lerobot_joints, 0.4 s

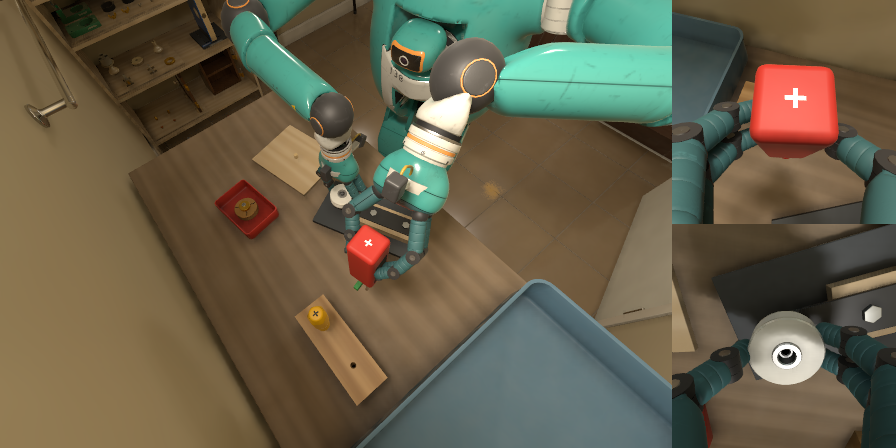R joints 94 34 -76 89 88 -85 -11, 468 -6 73, 1 2 -100, 8 100 2, 46, tips 0 -31 145, 12 31 146, -12 32 147. L joints 103 62 -72 98 -115 71 -31, 640 167 287, 70 -4 -71, -8 -100 -2, 36, tips 0 31 145, 12 -22 146, -12 -22 146. Torso joints 472. Base. Camera 772 230 675, -34 -30 -89, -55 83 -7
{"right_j1.pos": 93.9, "right_j2.pos": 33.8, "right_j3.pos": -75.6, "right_j4.pos": 89.1, "right_j5.pos": 87.8, "right_j6.pos": -84.6, "right_j7.pos": -10.8, "right_grip.pos": 36, "right_thumb_x.pos": 0.0, "right_thumb_y.pos": -31.1, "right_thumb_z.pos": 145.1, "right_index_x.pos": 11.5, "right_index_y.pos": 31.2, "right_index_z.pos": 146.3, "right_middle_x.pos": -11.5, "right_middle_y.pos": 31.9, "right_middle_z.pos": 146.5, "left_j1.pos": 102.6, "left_j2.pos": 62.0, "left_j3.pos": -71.5, "left_j4.pos": 97.6, "left_j5.pos": -114.5, "left_j6.pos": 70.6, "left_j7.pos": -31.5, "left_grip.pos": 28, "left_thumb_x.pos": 0.0, "left_thumb_y.pos": 30.9, "left_thumb_z.pos": 145.1, "left_index_x.pos": 11.5, "left_index_y.pos": -22.1, "left_index_z.pos": 146.1, "left_middle_x.pos": -11.5, "left_middle_y.pos": -21.8, "left_middle_z.pos": 146.0, "t1.pos": 471.7, "forward.pos": 0.0, "left.pos": 0.0, "turn_left.pos": 0.0}

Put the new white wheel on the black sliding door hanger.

{"right_j1.pos": 93.2, "right_j2.pos": 33.5, "right_j3.pos": -76.0, "right_j4.pos": 88.8, "right_j5.pos": 87.1, "right_j6.pos": -84.0, "right_j7.pos": -10.9, "right_grip.pos": 24, "right_thumb_x.pos": 0.0, "right_thumb_y.pos": -20.1, "right_thumb_z.pos": 143.1, "right_index_x.pos": 11.5, "right_index_y.pos": 22.0, "right_index_z.pos": 144.9, "right_middle_x.pos": -11.5, "right_middle_y.pos": 21.5, "right_middle_z.pos": 145.0, "left_j1.pos": 102.6, "left_j2.pos": 62.1, "left_j3.pos": -71.5, "left_j4.pos": 97.6, "left_j5.pos": -114.5, "left_j6.pos": 70.7, "left_j7.pos": -31.5, "left_grip.pos": 17, "left_thumb_x.pos": 0.0, "left_thumb_y.pos": 4.7, "left_thumb_z.pos": 136.0, "left_index_x.pos": 11.5, "left_index_y.pos": -1.4, "left_index_z.pos": 138.3, "left_middle_x.pos": -11.5, "left_middle_y.pos": -1.6, "left_middle_z.pos": 138.5, "t1.pos": 471.9, "forward.pos": 0.0, "left.pos": 0.0, "turn_left.pos": 0.0}
